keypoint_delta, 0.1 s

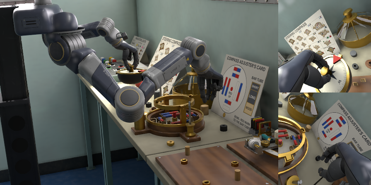R 227 439 1471, 0 100 -1, 62 1 78, 21, tips 15 29 124, 23 65 126, 6 65 125, -10 40 66, -22 39 60. L -63 400 1932, 1 100 2, -77 2 -63, 14, tips 16 -31 124, 23 -60 126, 6 -60 125, -10 -42 56, -22 -42 51. Base. Camera 588, -2 26 96, 100 6 0

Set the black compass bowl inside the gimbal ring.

R499500500503499503498499496t500500500i500500500r500500500l500500500 L513487473510500510494500486t500479493i498512496m500510496r499499500l500500501 B500500500
